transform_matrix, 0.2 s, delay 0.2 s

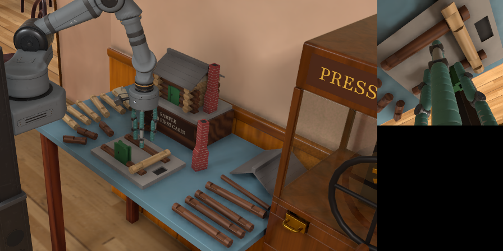R 409 -142 86, 0 -1 -100, 17 -99 1, 54. Base. Camera -585 -1221 997, 65 57 -50, 69 -73 7
matrix: 0.985 0.171 -0.004 0.409 0.171 -0.985 -0.011 -0.142 -0.006 0.010 -1.000 0.086; gripper: 0.054
base: 0.000 0.000 0.000

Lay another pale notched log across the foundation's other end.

matrix: 0.902 0.432 0.000 0.440 0.432 -0.902 -0.008 -0.038 -0.004 0.007 -1.000 0.092
